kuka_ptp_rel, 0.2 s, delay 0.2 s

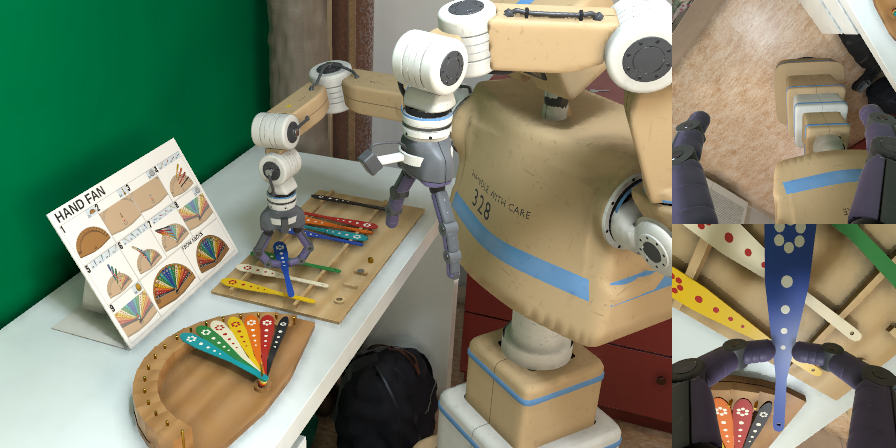R joints 86 73 -95 110 -81 -5 -38, 310 -450 791, -1 0 -100, -96 27 1, 12, tips 0 -15 130, 0 14 130. L joints 165 0 -144 84 -52 77 -107, 373 167 1168, 0 0 -100, 0 -100 0, 126, tips 0 75 146, 0 -74 147. Torso joints 436. Base. Camera 887 960 1678, -39 -80 -46, -90 44 0

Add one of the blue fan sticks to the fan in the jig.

R: PTP_REL {A1 4.31, A2 -11.01, A3 -6.49, A4 -7.49, A5 3.99, A6 4.54, A7 -10.76}
R: GRIP(0.0)
L: PTP_REL {A1 -0.05, A2 -0.05, A3 0.23, A4 -0.14, A5 -0.58, A6 0.01, A7 -0.36}
